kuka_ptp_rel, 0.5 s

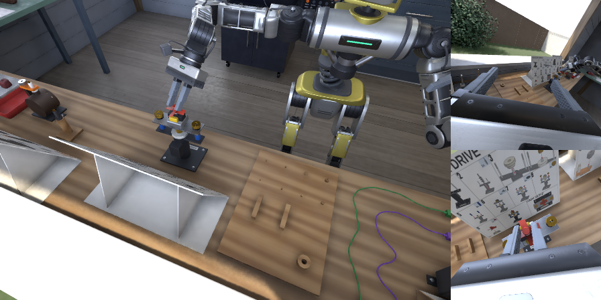R joints 74 91 -61 112 -112 73 44, 456 -484 240, 60 -23 -77, -37 -93 0, 23. L joints 26 26 19 138 -101 80 0, 404 177 364, 66 -75 -7, -74 -66 10, 110. Torso joints 399. Base. Camera 952 -175 716, -61 -19 -77, -30 95 0

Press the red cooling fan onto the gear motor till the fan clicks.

R: PTP_REL {A1 1.16, A2 -0.43, A3 1.59, A4 -0.32, A5 0.72, A6 2.11, A7 -0.84}
R: GRIP(30.5)
